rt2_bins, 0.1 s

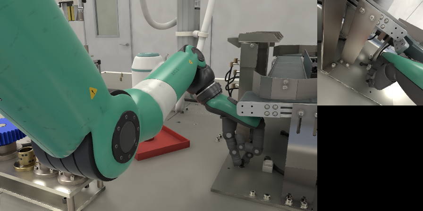R 715 -115 883, 0 -6 -100, 0 -100 6, 0, tips 12 48 153, 32 66 155, 9 55 88. Camera 96 -194 1190, 86 42 -28, 44 -90 -2

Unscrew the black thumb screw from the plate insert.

0 128 128 128 128 128 128 254 126 127 128 129 129 128 128 128 128
